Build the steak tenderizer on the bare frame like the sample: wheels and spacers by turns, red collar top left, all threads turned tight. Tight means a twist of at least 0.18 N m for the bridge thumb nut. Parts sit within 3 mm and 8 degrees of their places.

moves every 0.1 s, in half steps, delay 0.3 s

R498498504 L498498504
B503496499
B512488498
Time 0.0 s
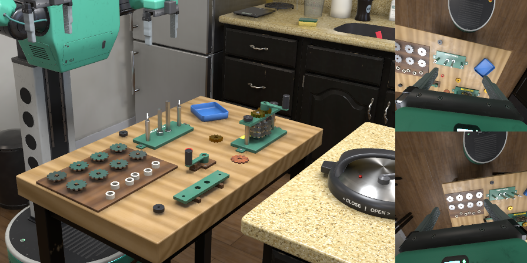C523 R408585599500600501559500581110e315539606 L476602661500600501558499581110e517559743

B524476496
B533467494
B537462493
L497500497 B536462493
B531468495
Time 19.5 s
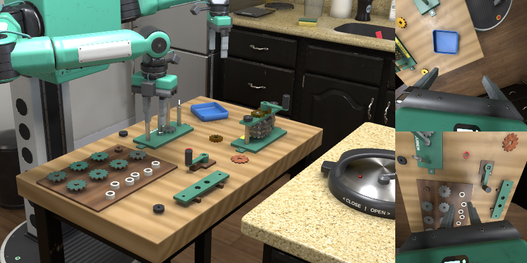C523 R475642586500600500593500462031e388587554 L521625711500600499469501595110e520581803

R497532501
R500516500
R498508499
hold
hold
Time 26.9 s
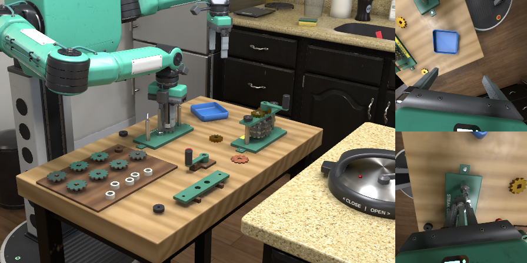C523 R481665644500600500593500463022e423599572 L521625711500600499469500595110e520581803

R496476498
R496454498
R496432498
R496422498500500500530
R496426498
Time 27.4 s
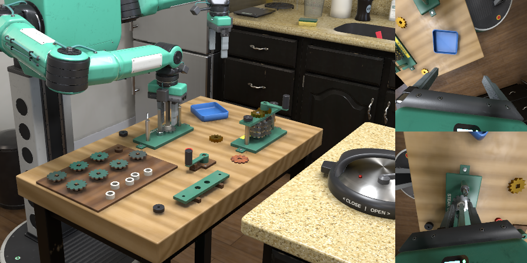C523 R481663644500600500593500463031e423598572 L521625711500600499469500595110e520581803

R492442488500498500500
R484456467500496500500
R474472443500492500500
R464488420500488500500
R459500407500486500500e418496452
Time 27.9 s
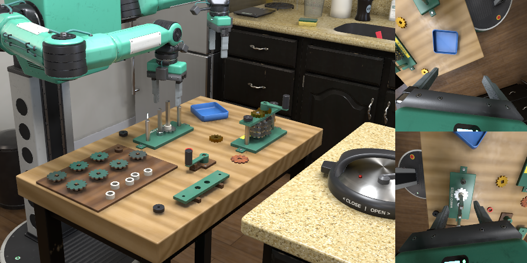C523 R480646643500600500593500463061e421589571 L521625711500600499469501595110e520581803

R459510402500486500500
R459518407498486499500
R461528408498486499500
R463536413500486500500
R464544415500488500500
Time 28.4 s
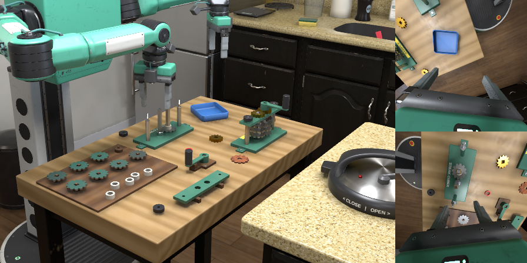C523 R472643622500600501596500473061e403587560 L521625711500600499469500595110e520581803

R469546430499490502500
R477548451497494501500
R488540473498496499500
R496528490
R498516499
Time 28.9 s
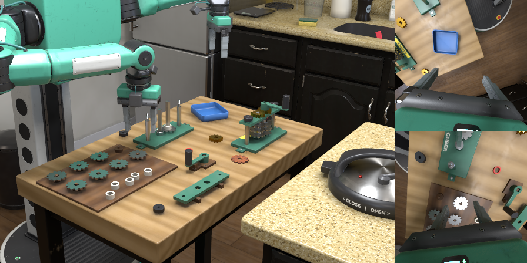C523 R463654600500600501599500484061e383593553 L521625711500600499469501595110e520581803

R499508502
R497504501
hold
hold
hold
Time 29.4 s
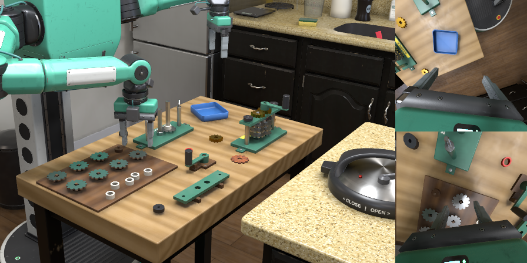C523 R462661597500600500599500486061e380596552 L521625711500600499469500595110e520581803

R497510501
R496522498500502500500
R496530498e504508502
R498530499
R499526502
R497518501
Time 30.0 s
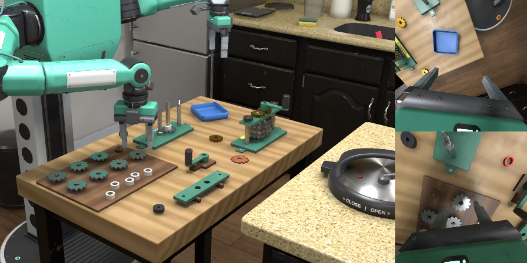C523 R461664597500600500599500486061e380597552 L521625711500600499469500595110e520581803

R498506499
hold
hold
R499498502500500500483
hold
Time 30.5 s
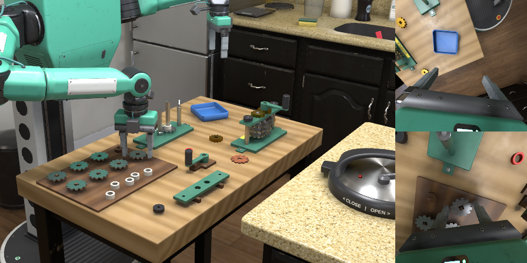C523 R461669596500600500599500485061e381599552 L521625711500600499469500595110e520581803

hold
hold
hold
R498498499500500500492
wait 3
R497482501
R498462504
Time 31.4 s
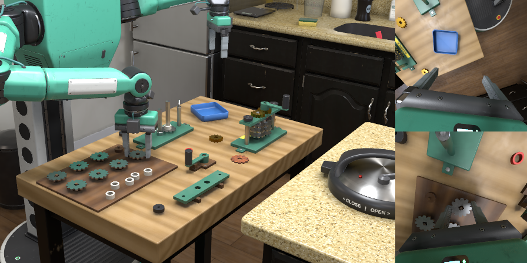C523 R461669596500600500599500485049e381599552 L521625711500600499469500595110e520581803

R502438516500506500500
R508422534500512500500
R517418557500520500500
R523426575500528500500
R528440588500532500500e577468524
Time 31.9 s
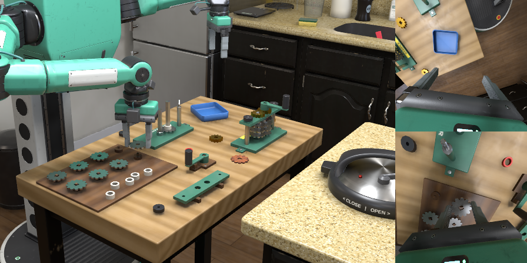C523 R462660599500600500598500482049e381596552 L521625711500600499469500595110e520581803

R531450596502534501500
R532462600502536501500
R530472598501536498500
R524488582501530498500
R519500562501522498500
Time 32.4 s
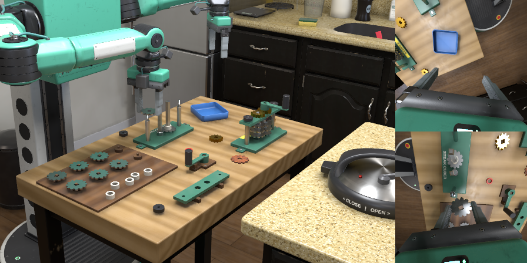C523 R470644620499600500590501457049e398588557 L521625711500600500469500595110e520581803

R509510534502514501500
R501516513
R497514503
R497508501
hold
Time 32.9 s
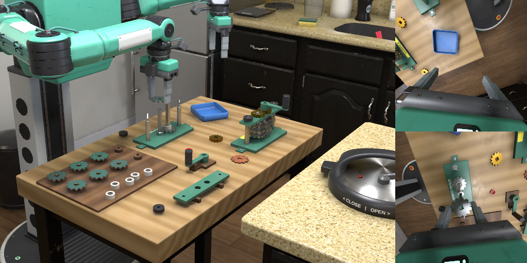C523 R475643636499600500579501439049e414587566 L521625711500600499469501595110e520581803

hold
R496498498
hold
hold
hold
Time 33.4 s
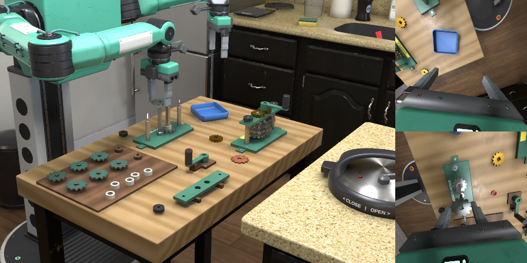C523 R475645637499600500579501439049e415588566 L521625711500600499469501595110e520581803

R498506499
R496514498499500497500
R496518498
R496516498
R497514501
R497516501
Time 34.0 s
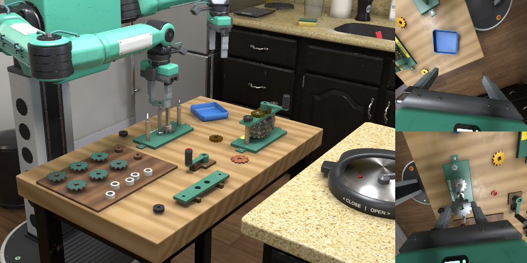C523 R475646636500600500579500439049e415589566 L521625711500600499469501595110e520581803

R498520499
R498528499
R498542499
R497554501e503528503
R496556500e501528503
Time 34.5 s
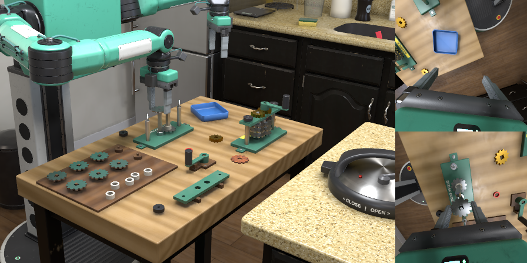C523 R475651636500600500579500439049e415592566 L521625711500600499469501595110e520581803

R497550501e501526503
R498534499e501520503
R498522499e498512499
hold
hold
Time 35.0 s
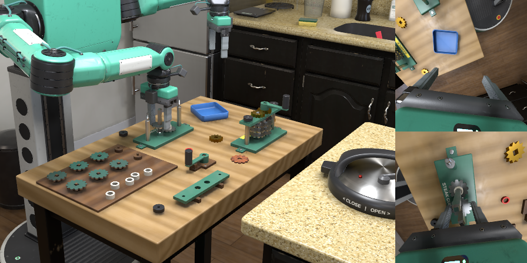C523 R475664636500600500579500439049e415598566 L521625711500600499469501595110e520581803

hold
R496498500500500500512
hold
hold
R498500499
